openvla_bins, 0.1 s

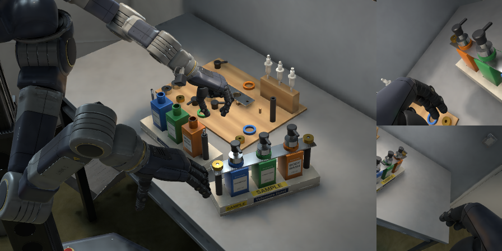R -33 127 1084, 7 77 63, 92 -29 26, 96, tips 15 -12 123, 21 106 124, 4 106 125, -13 107 122, -28 104 102. L 73 -38 1601, 10 80 60, -99 14 -3, 26, tips 15 -26 124, 24 -68 125, 6 -67 125, -10 -41 64, -22 -40 57. Base. Camera 1160, -7 -77 -63

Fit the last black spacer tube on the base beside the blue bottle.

128 128 128 128 128 128 255 128 128 128 128 128 128 128 128 128 128 128 128 128 128 128 141 122 138 129 131 131 71 128 128 128 128 128 128 128 128 128 128 128 128 128 128 128 128 128 128
